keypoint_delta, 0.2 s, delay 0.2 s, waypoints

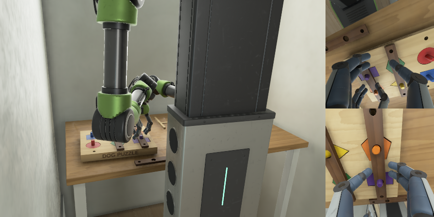R -93 498 1169, 1 100 -2, 95 -1 30, 36, tips 0 -26 145, 12 27 146, -12 27 147. L -133 460 1040, 0 100 0, -99 0 14, 42, tips 0 30 146, 12 -29 147, -12 -29 147. Base. Camera 563, 1 31 95, 100 -4 0

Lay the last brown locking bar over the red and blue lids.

R580480529494500506506500498t500498500i500501500m500501500 L550500489503500524497500480t500500500i500500500m500500500 B500500500
